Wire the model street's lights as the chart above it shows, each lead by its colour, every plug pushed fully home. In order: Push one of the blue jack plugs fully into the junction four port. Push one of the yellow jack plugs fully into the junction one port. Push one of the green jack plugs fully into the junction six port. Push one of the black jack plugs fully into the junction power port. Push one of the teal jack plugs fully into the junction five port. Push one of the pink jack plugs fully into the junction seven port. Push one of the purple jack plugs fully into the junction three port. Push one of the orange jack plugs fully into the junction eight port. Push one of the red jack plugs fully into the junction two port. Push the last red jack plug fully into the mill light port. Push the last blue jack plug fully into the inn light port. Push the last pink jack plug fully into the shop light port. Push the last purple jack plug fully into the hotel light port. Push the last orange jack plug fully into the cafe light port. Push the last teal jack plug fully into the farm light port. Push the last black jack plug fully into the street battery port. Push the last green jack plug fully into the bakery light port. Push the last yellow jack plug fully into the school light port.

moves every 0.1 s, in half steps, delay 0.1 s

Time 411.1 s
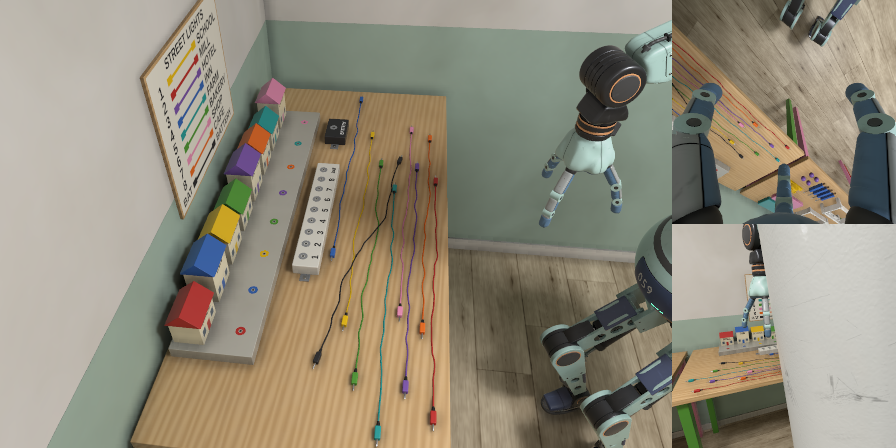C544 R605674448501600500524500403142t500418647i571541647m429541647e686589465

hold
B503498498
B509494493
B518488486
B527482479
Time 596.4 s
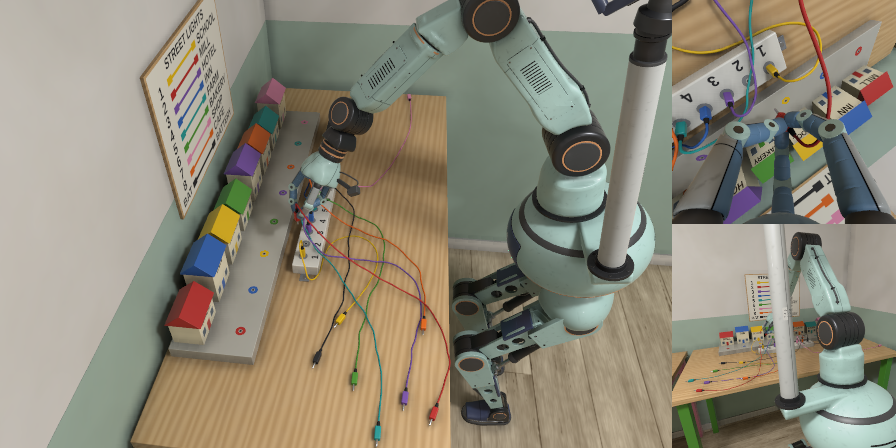C544 R475721492452583473425445464002t500496643i511502646m489503646e568608508

R502508496500532500500
R501508498500528500500
R502510496500524500500
R502508496500518500500
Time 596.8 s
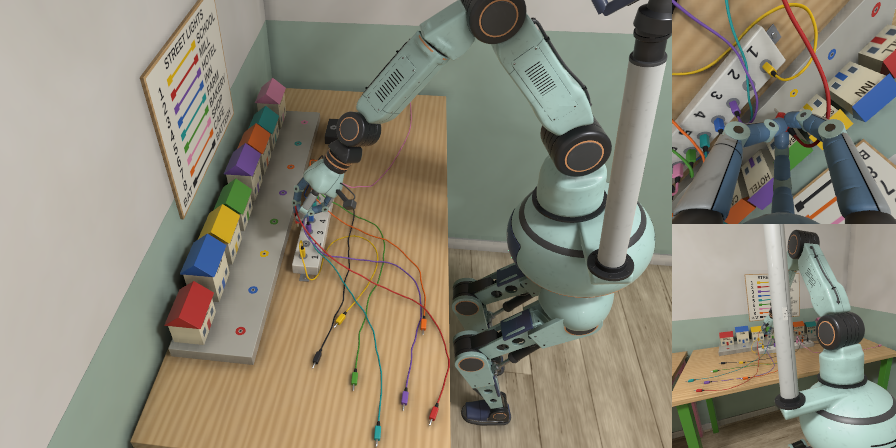C544 R475723492446583487418445485002t500496643i511502646m489503646e568608505

hold
hold
hold
hold
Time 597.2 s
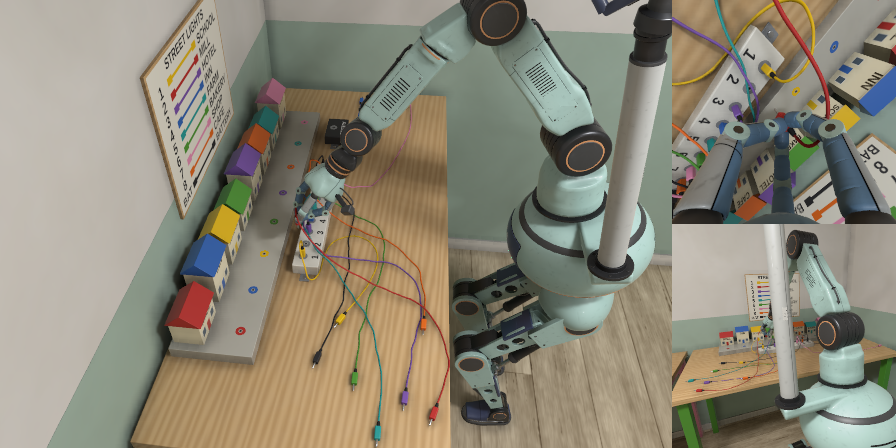C544 R475724491445583491417445492002t500496643i511502646m489503646e568608504

R499502502501496498500
R499502502501490498500
R497502501499486497500
R497504501498480499500
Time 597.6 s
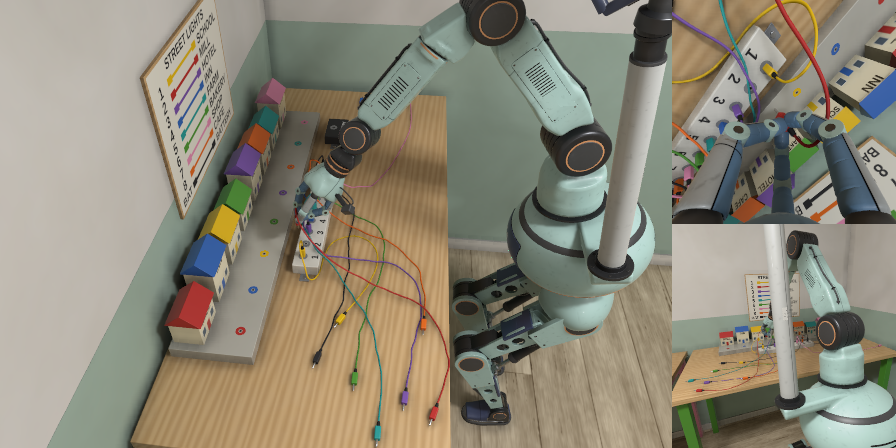C544 R475724492447584489417446489002t500496643i511502646m489503646e568608504

R498508504500474500500
R498512504500474500500
R497516501499476502500
R498524504499482502500
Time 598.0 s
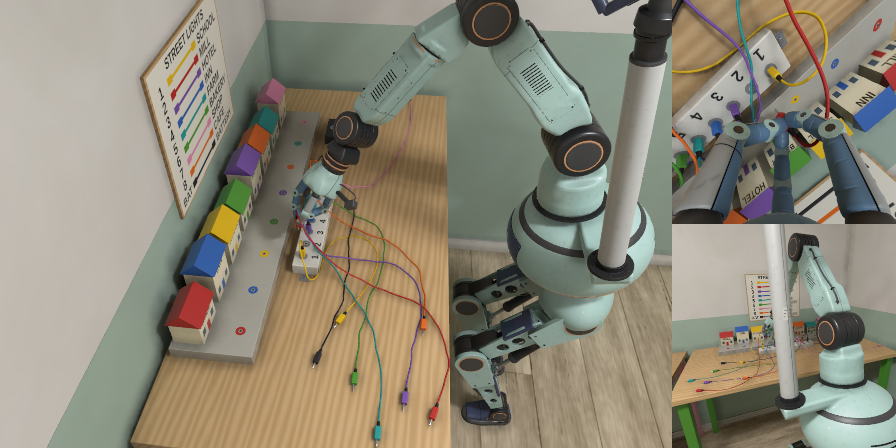C544 R475726492450584480420446475002t500496643i511502646m489503646e566610506

R499532502500488500500
R500536500
R500538500
R502530501
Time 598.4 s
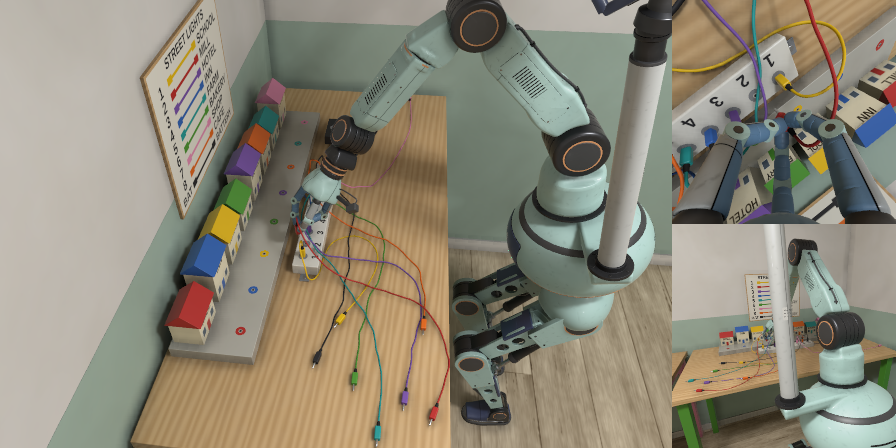C544 R475732492451584474423445468002t500496643i511502646m489503646e561614508

R504520502
R509510504
R515506506
R517502507
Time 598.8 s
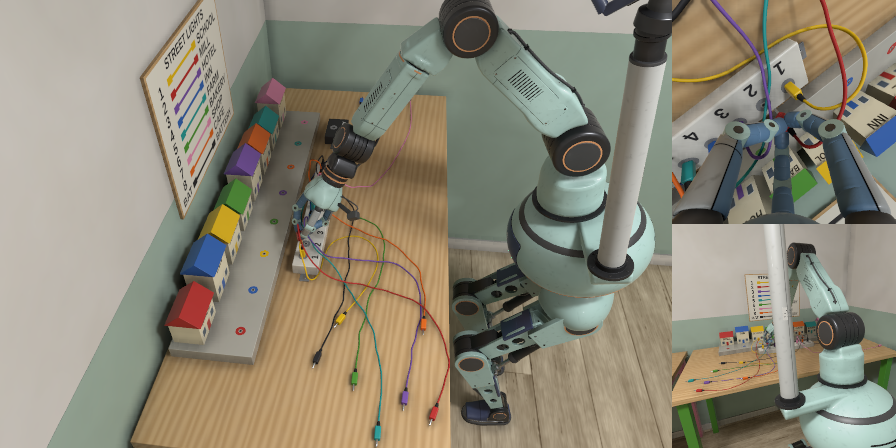C544 R475737492451584474423445468002t500496643i511502646m489503646e559616508

R517498507
R513496505
R508496501
R504500500
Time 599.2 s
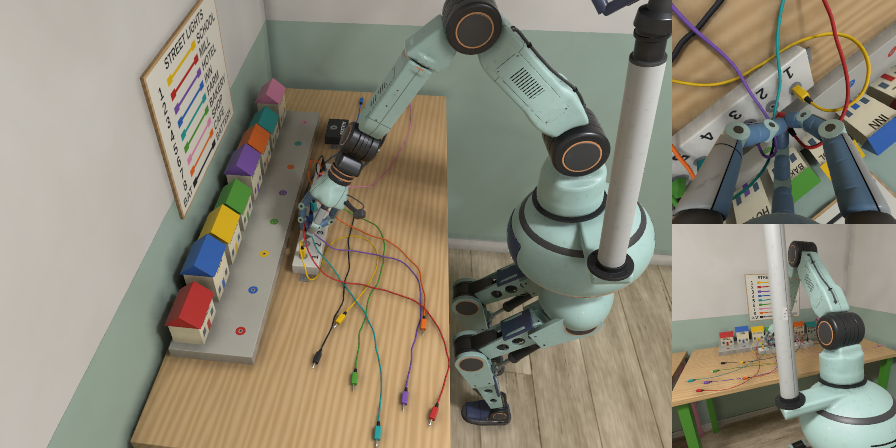C544 R479737494451583474423445468002t500496643i511502646m489503646e561614509

hold
R502500501
hold
hold
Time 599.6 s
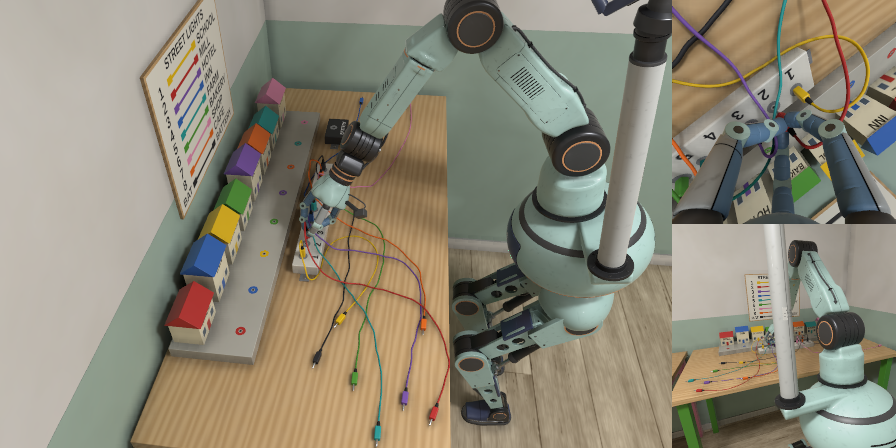C544 R479737494451584474423445468002t500496643i511502646m489503646e561614509

hold
R500502500
R500504500
R497506501
R496506500
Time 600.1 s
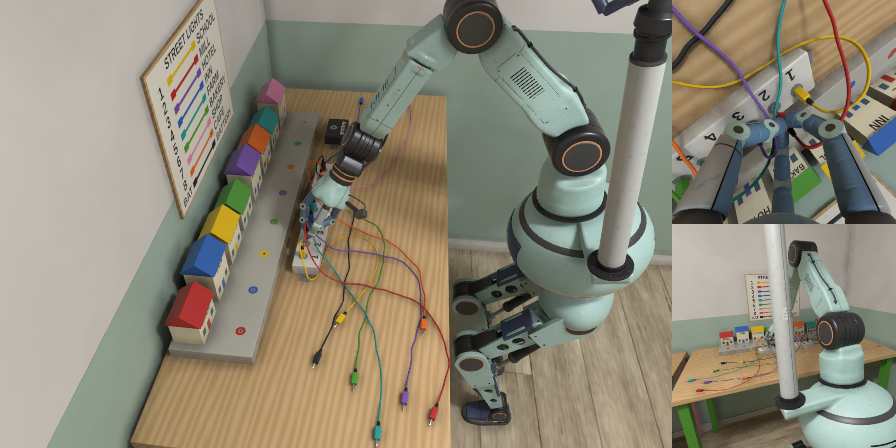C544 R479737494451584474423445468002t500496643i511502646m489503646e561614509

R496506500
R496506500
R497506501
R499504502
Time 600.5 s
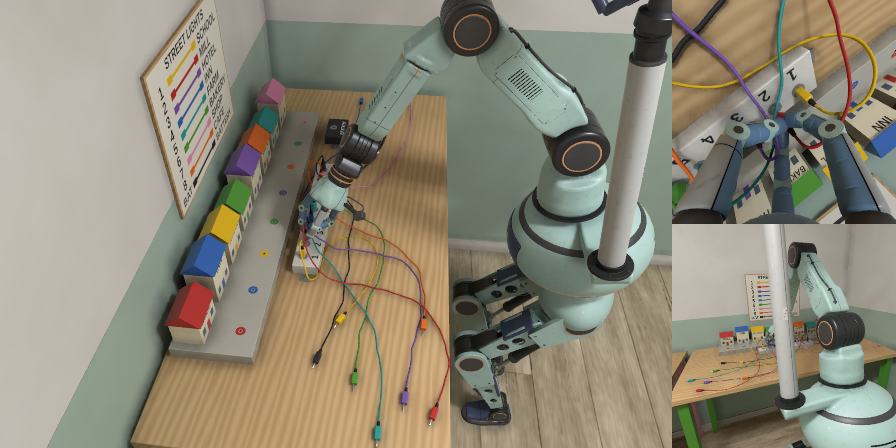C544 R478739494451584474423445468002t500496643i511502646m489503646e560615509

R500506500
R500510500
R502512501
R502512501
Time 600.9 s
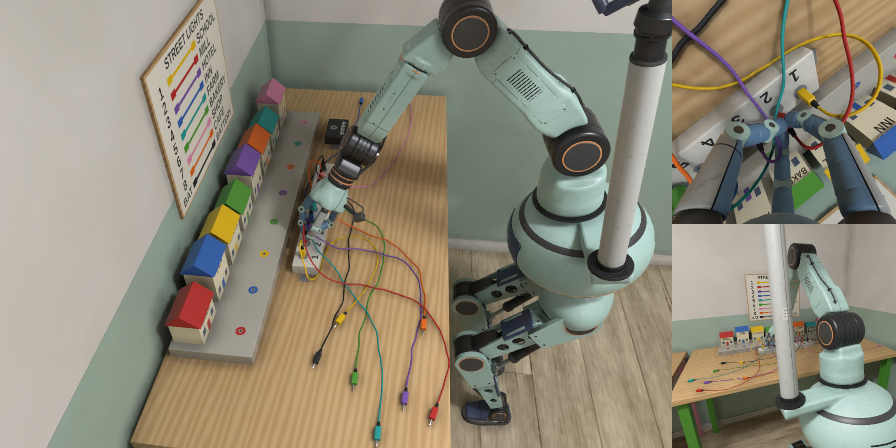C544 R478740494451583474423445468002t500496643i511503646m489503646e559616509

Ri476490484m524489484
R500508500
hold
hold
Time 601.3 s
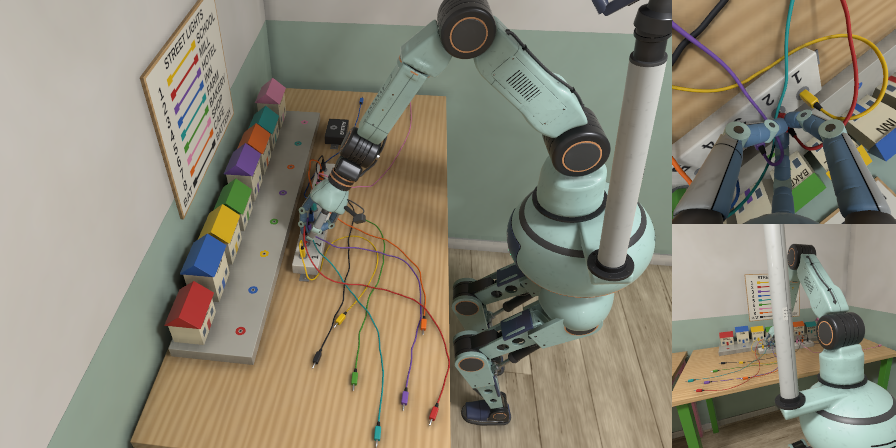C544 R479741494451583474423445468002t500496642i511503646m489503646e558617509

hold
R500502496501498492500t500508495i478491486m521491486
R499500497505500487500t500499499i489497493m511497493
R497500497509500484500t500489503i501504499m499504499
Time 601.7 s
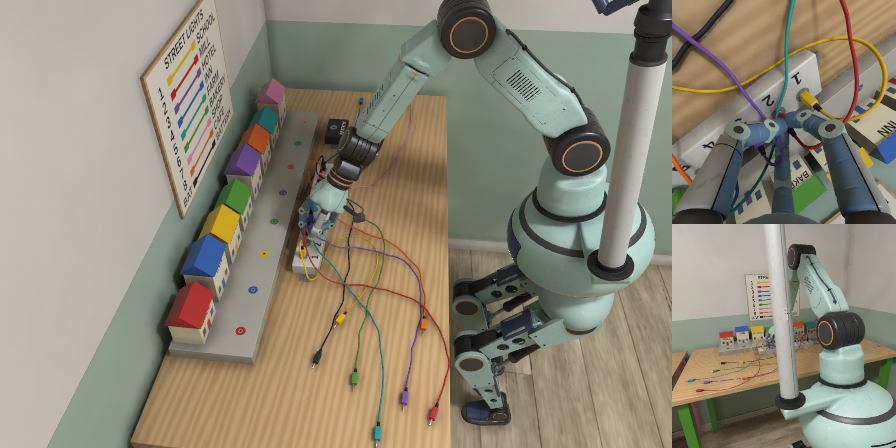C544 R479741494454585475421448467002t500496643i511503646m489503646e558617509

R497500497509500482500t500486504i505507501m495506501
R496498498509500482500t500486504i506508502m494507502
R496498498510500480500t500493502
R497498497515502469500i502502501m498502501
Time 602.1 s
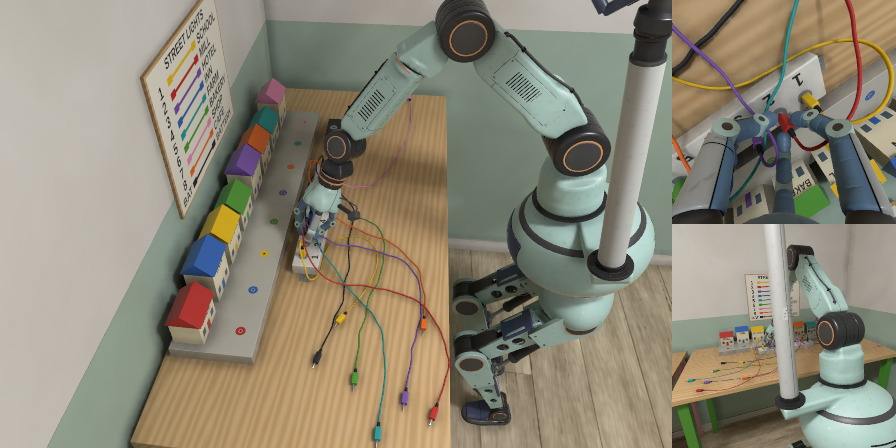C544 R478741493466592481415461463021t500481646i516509647m484509646e557618507

R493498495520502461500m500499500
R490498498522502462500i499499500m501499500
R488500497521502465500t500501500
R493500497514502476500
